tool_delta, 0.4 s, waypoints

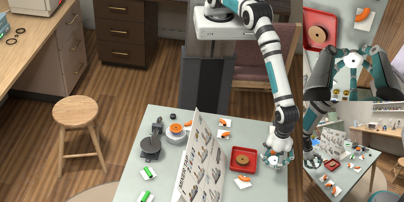R 500 1338 1206, 0 100 -1, 56 0 -83, 46, tips 0 -30 146, 31 -10 146, 18 25 146, -18 25 146, -31 -10 146. Base. Camera 1419, 0 65 76, 100 0 0

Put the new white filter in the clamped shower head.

R538350469500500500485t500508497i489502496m492491495r507491495l511502496 B500500500
